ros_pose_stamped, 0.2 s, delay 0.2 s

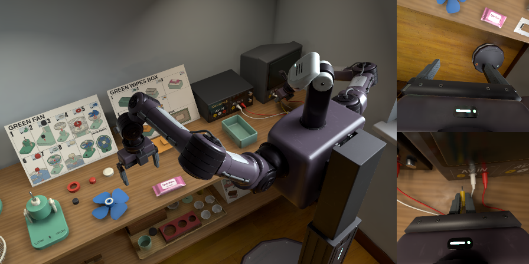R 579 -480 50, 51 -3 -86, -4 -100 1, 11. L 361 468 354, 0 0 -100, 0 -100 0, 110. Base. Camera -415 776 1254, 60 -43 -67, -62 -78 -5
right_pose: {position: {x: 0.5788, y: -0.4802, z: 0.0504}, orientation: {x: 0.965, y: -0.016, z: 0.263, w: 0.009}}
right_gripper: {position: 0.0107}
left_pose: {position: {x: 0.3607, y: 0.4684, z: 0.3541}, orientation: {x: 1.000, y: 0.000, z: -0.001, w: 0.001}}
left_gripper: {position: 0.1100}
base: {forward: 0.0000, left: 0.0000, turn_left: 0.000}

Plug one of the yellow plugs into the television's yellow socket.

right_pose: {position: {x: 0.5792, y: -0.4803, z: 0.0495}, orientation: {x: 0.965, y: -0.015, z: 0.262, w: 0.009}}
right_gripper: {position: 0.0000}
left_pose: {position: {x: 0.3615, y: 0.4683, z: 0.3538}, orientation: {x: 1.000, y: 0.000, z: -0.001, w: 0.001}}
base: {forward: 0.0001, left: 0.0000, turn_left: 0.000}
